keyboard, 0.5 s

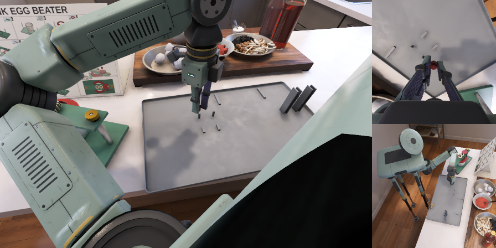R 34 318 333, 1 100 1, -51 1 -86, 15. Base. Head -40 50. Camera 422, 0 77 64, 100 0 0

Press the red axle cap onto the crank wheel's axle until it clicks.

> a134 r35 s8 x15
